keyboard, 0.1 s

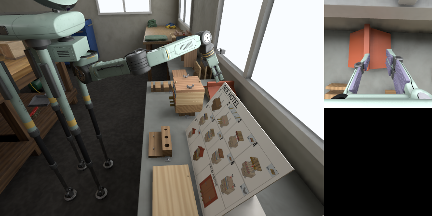R 319 404 921, 47 88 4, 8 0 -100, 42. Base. Camera 568, -1 56 83, 100 2 0

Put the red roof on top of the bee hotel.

> d2 f2 w4 x8
